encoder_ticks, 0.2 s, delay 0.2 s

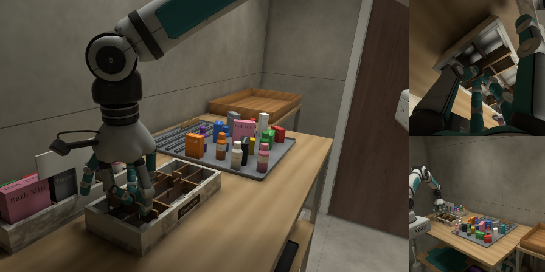R joints -29 60 63 -4 60 132, 654 316 72, -2 -8 -100, -18 -98 9, 2, tips 0 -7 146, 89 -29 145, 6 8 148, -6 8 148, -43 -14 147. Torso joints 721. Base. Camera 376 707 354, 32 -89 -32, -94 -35 5
1715,2727,2769,2001,2732,3546,2,0,-7,146,89,-29,145,6,8,148,-6,8,148,-43,-14,147,721,0,0,2048

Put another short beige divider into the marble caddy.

1713,2722,2782,1993,2716,3553,0,0,4,139,89,-29,145,-3,-2,141,4,-2,140,-43,-14,147,721,0,0,2048
